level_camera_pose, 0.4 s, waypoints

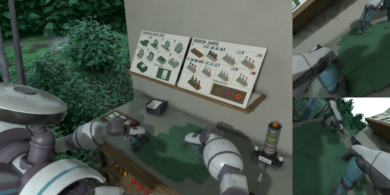R 208 893 1013, 10 97 23, -57 -13 81, 119, tips 20 -16 151, 30 130 154, 6 130 155. L -92 915 1120, 10 99 10, -71 14 -69, 25, tips 25 -27 133, 25 -90 135, 8 -54 93. Camera 918, -3 46 89, 100 7 0
R552723503510597523443487581119t500500500i500500500m500500500 L477729530510599510429514431025t500500500i500500500m500500500

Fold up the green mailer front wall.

R540723499509597523444486582119t505505502 L466729528510599510429514430027t500502501m500500499
